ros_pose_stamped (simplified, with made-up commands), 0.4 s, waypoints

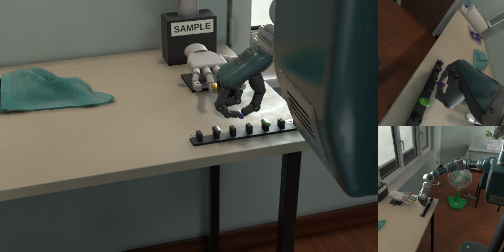R 528 40 35, 5 0 -100, -9 100 -1, 1, tips 17 34 107, 19 55 108, 6 44 68, -10 41 60, -21 41 54. Base. Camera -444 301 534, 88 -15 -46, -17 -98 -2
pose: {position: {x: 0.5276, y: 0.0405, z: 0.0348}, orientation: {x: -0.045, y: 0.999, z: -0.003, w: 0.023}}
gripper: {position: 0.0006}
thumb: {thumb_x: 0.0174, thumb_y: 0.0342, thumb_z: 0.1071}
index: {index_x: 0.0192, index_y: 0.0553, index_z: 0.1082}
middle: {middle_x: 0.0065, middle_y: 0.0444, middle_z: 0.0678}
ring: {ring_x: -0.0095, ring_y: 0.0410, ring_z: 0.0600}
little: {little_x: -0.0214, little_y: 0.0406, little_z: 0.0543}
base: {forward: 0.0000, left: 0.0000, turn_left: 0.000}

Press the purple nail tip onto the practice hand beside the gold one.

pose: {position: {x: 0.5115, y: 0.0232, z: 0.0226}, orientation: {x: -0.062, y: 0.998, z: -0.005, w: -0.007}}
gripper: {position: 0.0000}
thumb: {thumb_x: 0.0184, thumb_y: 0.0382, thumb_z: 0.1051}
index: {index_x: 0.0196, index_y: 0.0526, index_z: 0.1070}
middle: {middle_x: 0.0065, middle_y: 0.0444, middle_z: 0.0680}
ring: {ring_x: -0.0096, ring_y: 0.0409, ring_z: 0.0600}
little: {little_x: -0.0211, little_y: 0.0407, little_z: 0.0544}
base: {forward: 0.0000, left: -0.0001, turn_left: 0.000}
